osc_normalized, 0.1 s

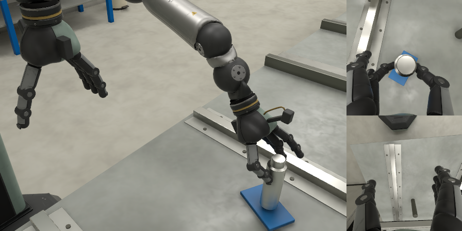R 560 45 331, 0 0 -100, 0 100 0, 126, tips 0 -75 145, 23 74 147, 0 74 147, -23 74 147. L 842 357 119, 57 0 -82, 0 -100 0, 34, tips 0 28 145, 23 -77 145, 0 -24 146, -23 -77 145. Camera 1072 -218 665, -56 61 -56, 74 67 -1

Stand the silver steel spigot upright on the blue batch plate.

[0.000, 0.000, 0.000, 0.000, 0.000, 0.000, -1.00, 0.000, 0.000, 0.000, 0.000, 0.000, 0.000, 0.000, 0.000, 0.000, 0.000, 0.000, 0.000, 0.003, 0.001, -0.016, 0.000, 0.000, 0.000, 0.69, 0.000, 0.000, 0.000, 0.000, 0.000, 0.000, 0.000, 0.000, 0.000, 0.000, 0.000, 0.000]
